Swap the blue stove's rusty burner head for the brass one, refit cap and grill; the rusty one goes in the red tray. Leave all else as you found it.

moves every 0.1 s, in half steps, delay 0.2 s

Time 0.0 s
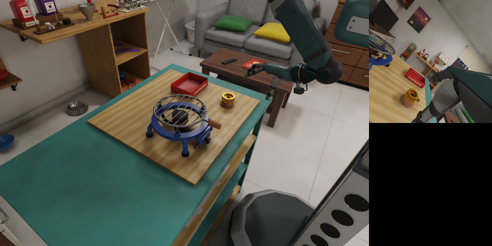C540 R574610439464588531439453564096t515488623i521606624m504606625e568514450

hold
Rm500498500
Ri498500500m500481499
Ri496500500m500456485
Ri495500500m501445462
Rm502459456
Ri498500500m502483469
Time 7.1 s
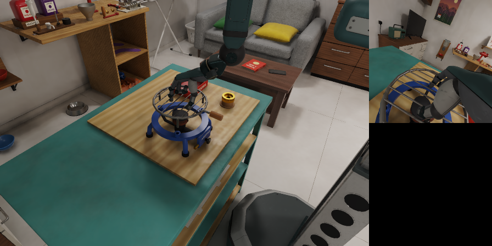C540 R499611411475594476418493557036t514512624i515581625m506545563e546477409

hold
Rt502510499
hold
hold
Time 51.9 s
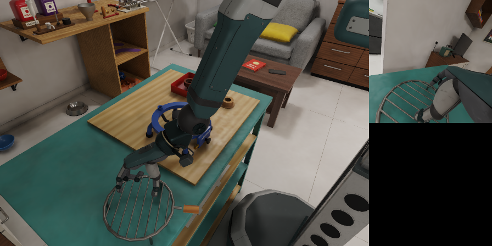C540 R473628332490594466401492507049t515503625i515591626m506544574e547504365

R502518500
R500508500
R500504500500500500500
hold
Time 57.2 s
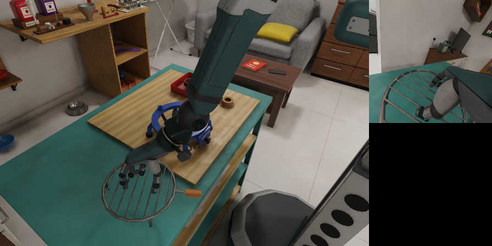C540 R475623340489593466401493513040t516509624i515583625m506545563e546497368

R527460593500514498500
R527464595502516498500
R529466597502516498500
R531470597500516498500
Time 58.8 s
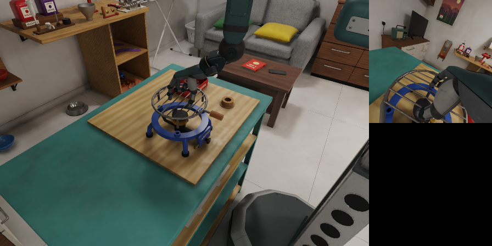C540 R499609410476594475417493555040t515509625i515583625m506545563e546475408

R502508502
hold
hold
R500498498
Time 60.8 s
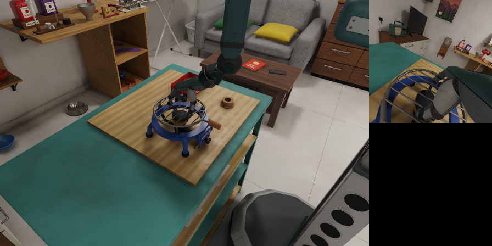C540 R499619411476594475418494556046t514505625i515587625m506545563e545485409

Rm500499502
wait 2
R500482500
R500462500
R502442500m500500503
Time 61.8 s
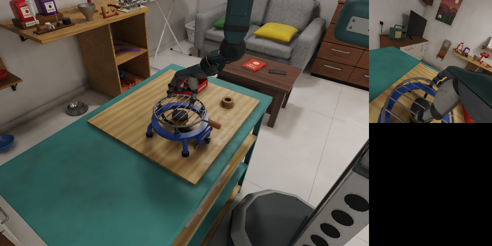C540 R501604411475594478416490553058t515497625i515597625m506544569e547471408

R540458489529478512500t500497499m500500503
R540462489528478514500
R538464489528480514500
R536466491527482512500
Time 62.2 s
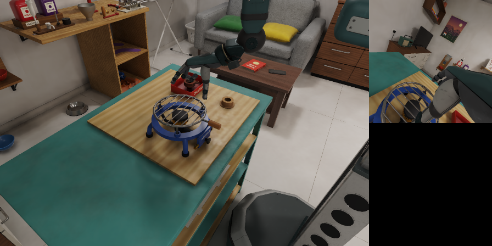C540 R509594409468595492410473536071t515488623i516605624m506543574e549465407

R533470493525484512500
R527478494519488509500
R517486494513492506500
R508494497
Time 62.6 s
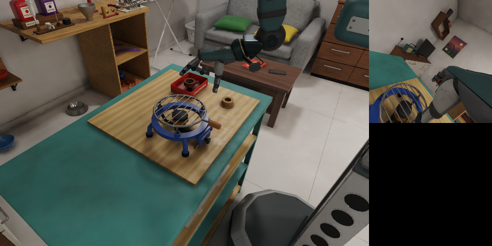C540 R516588408461592505410461519072t515488623i516605624m506544574e550463406

R502498498502498500500
hold
hold
hold
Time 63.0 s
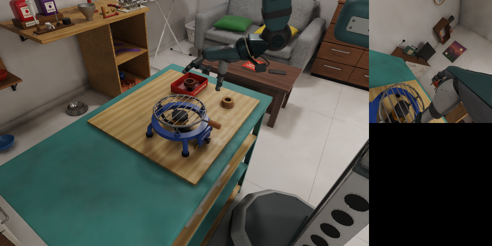C540 R517587408460591507410459516072t515488623i516605624m506544574e550463406

hold
hold
hold
hold
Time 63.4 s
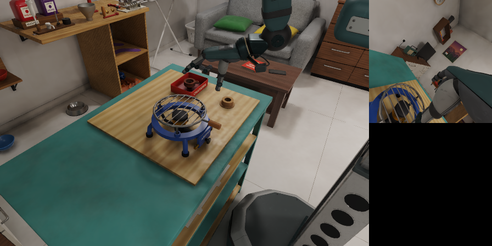C540 R517587408460591507410459516072t515488623i516605624m506544574e550463406

hold
hold
hold
hold
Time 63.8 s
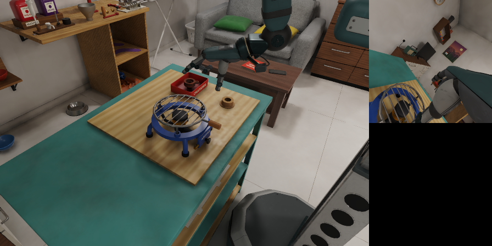C540 R517587408460591507410459516072t515488623i516605624m506544574e550463406

done
